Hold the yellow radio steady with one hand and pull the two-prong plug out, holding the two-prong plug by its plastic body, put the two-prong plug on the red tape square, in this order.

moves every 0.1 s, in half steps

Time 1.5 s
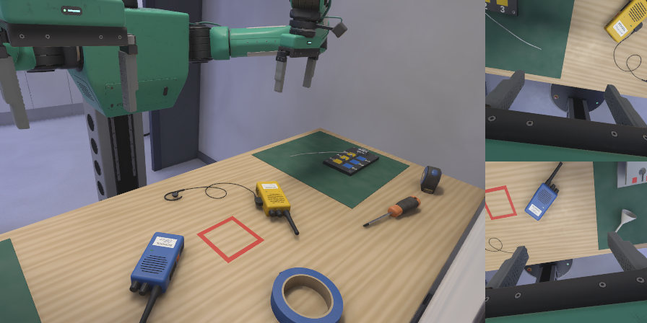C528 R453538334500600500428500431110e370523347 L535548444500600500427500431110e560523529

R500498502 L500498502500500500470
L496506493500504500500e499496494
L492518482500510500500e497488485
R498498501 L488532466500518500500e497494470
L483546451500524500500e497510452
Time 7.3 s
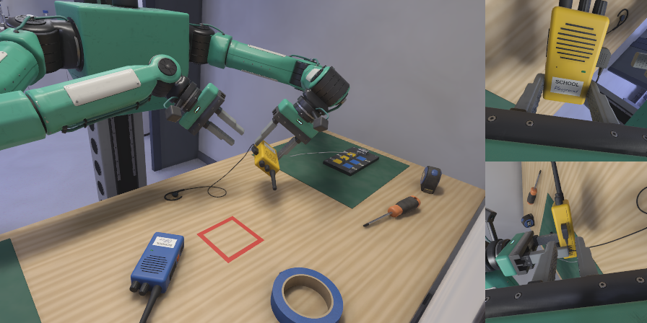C528 R504574412581558499442581501026e392556350 L521585423443582501418443502057e558552515

R520514501
L496496501
R498498500 Le500494498
hold
hold
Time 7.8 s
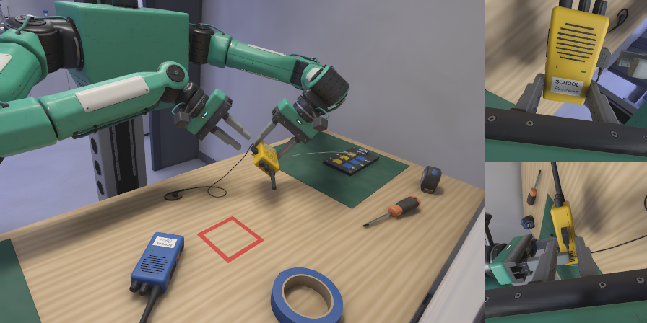C528 R507576412582558498442582501026e395558351 L520585423443582501418443502057e559551515

hold
hold
hold
R496496501 L496498499
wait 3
R508506502
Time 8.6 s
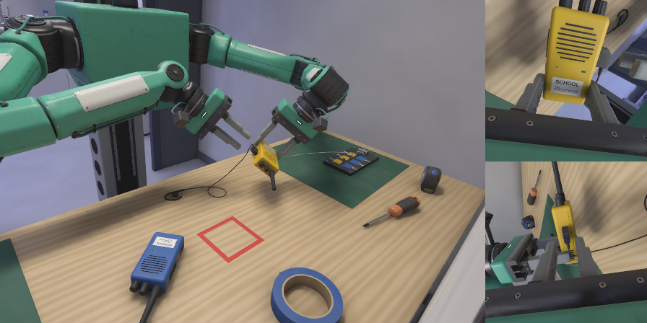C528 R506576412582558498442582501026e395558351 L520585423443582501418443502057e558551515

R518512500
R523516499
R523514497500498502500
R519512498
R515510499
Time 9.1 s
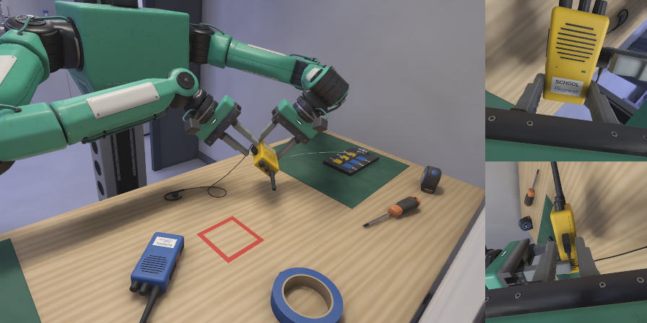C528 R512580412581559499441581500026e398559353 L520585423443582501418443502057e558551515

R506506499
hold
R498498501
hold
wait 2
R498498501498500500474
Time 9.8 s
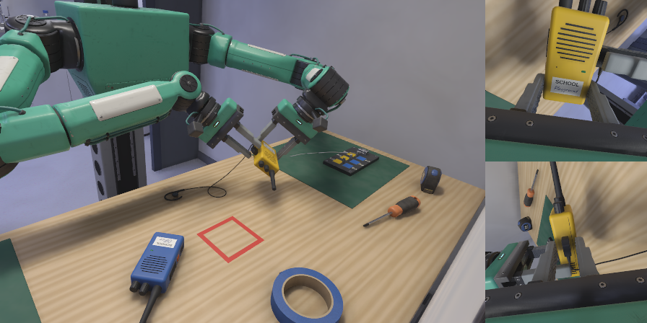C528 R513581411581558499442581500026e399560353 L520585423443582501418443502057e558551515

hold
R498498501500500500500
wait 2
R496496501
R494494501 L498498501500498498500
R489492502
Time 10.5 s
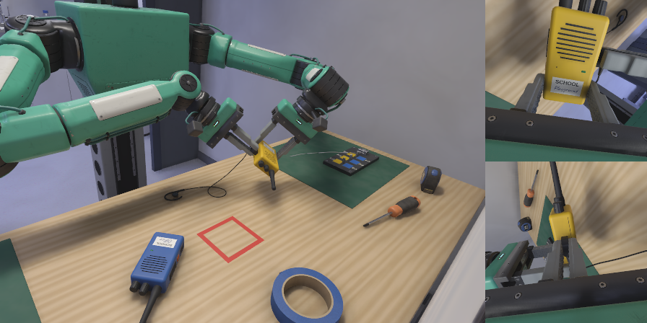C528 R513581411581559498441581500009e399560353 L520585423443582501418443502057e558551515

R487490501
R487488501 L504500501503496497500
R485488501
R483486502 L506502501503494495500
R481486502
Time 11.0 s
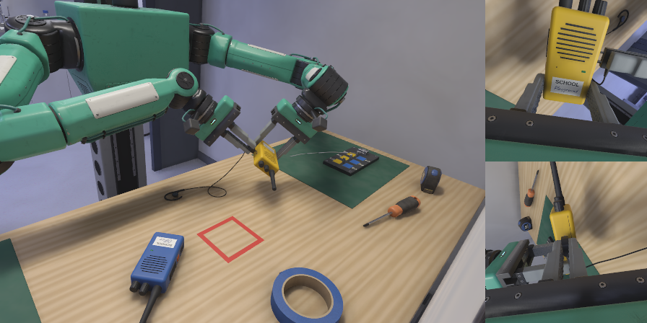C528 R511579411581559498441581500009e397559352 L520585423444583501417444500057e559551515

R485486503
R490490500
R490492500
R487492501
R487492503
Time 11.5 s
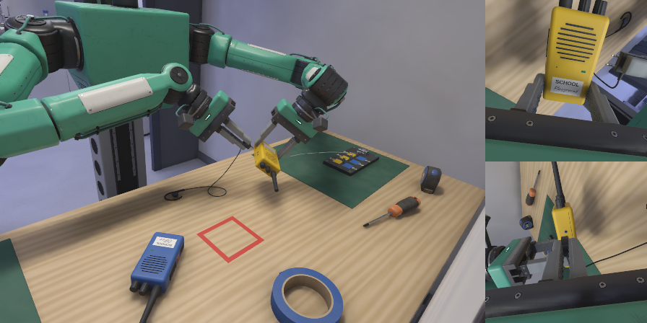C528 R508577412581558498442581500009e395558351 L521586423445583501417445499057e559550515

R489492502
R489492502
R490492500
R494496501
hold
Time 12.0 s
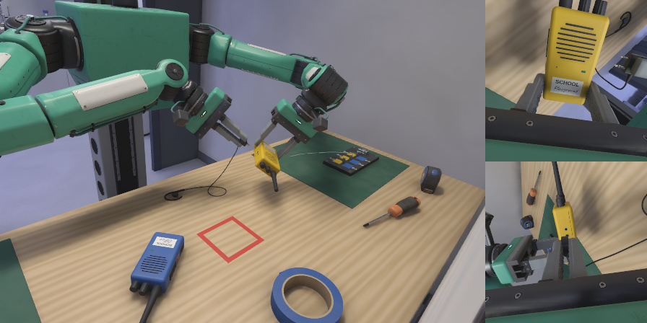C528 R506575411581558498442581500009e394557351 L521586423445583501417445499057e559550515

hold
hold
R496504483500504502500 L499498494501498494500
R494510457501510504500 L499498485501496486500
R490516430502516507500 L501500478502492476500
R488522413502520509500e461494491 L503502472501490469500
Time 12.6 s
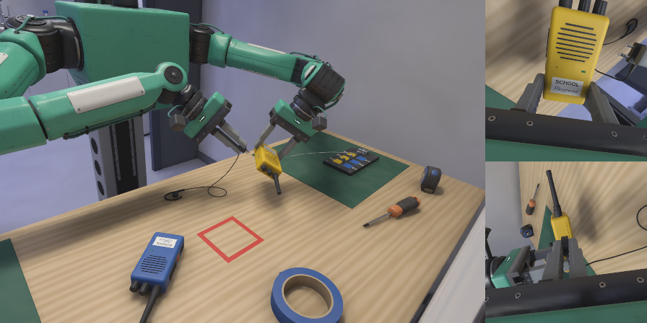C528 R505578403579561494439579505009e390557350 L521586420453588501412453495057e558548512

R485524400502522509500e459492492 L504502468500490465500
R485526391502526511500e463492493 L506500466501490463500
R486530390503526511500e466498496 L506500466503488464500
R486534396503524511500e472500497 L506506466503488464500
R488548413502520509500e478508499 L506526468500490465500
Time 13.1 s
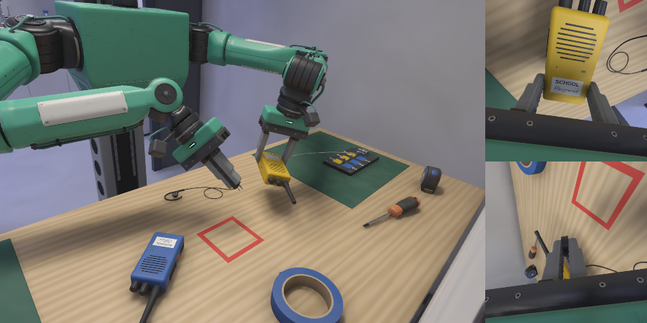C528 R502586376570568480435573520009e380556348 L523588411483599500403483485057e556540502

R490560438501516506500 L505548472502492467500
R494558466499510504500 L504562483501494478500
R497546487 L501564494e493522486
R500526500 L500554502499498498500
L499536504
